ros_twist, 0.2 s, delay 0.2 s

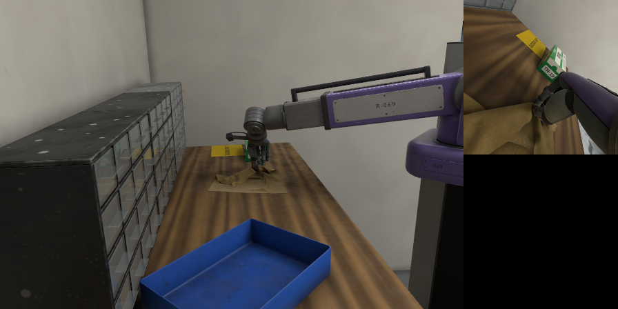R 152 -608 29, -12 -1 -99, -77 -63 10, 0, tips 15 39 122, 21 52 120, 4 49 124, -13 48 119, -28 75 108. Camera 1093 163 423, -70 -66 -28, -68 73 -3

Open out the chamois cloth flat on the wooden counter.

twist: {linear: {x: 0.000, y: 0.000, z: 0.000}, angular: {x: 0.00, y: 0.00, z: 0.00}}
gripper: {position: 0.029}
thumb: {thumb_x: 0.000, thumb_y: -0.040, thumb_z: 0.005}
index: {index_x: -0.005, index_y: 0.020, index_z: 0.004}
middle: {middle_x: 0.000, middle_y: 0.028, middle_z: -0.001}
ring: {ring_x: 0.002, ring_y: 0.037, ring_z: -0.006}
little: {little_x: 0.000, little_y: 0.000, little_z: 0.000}
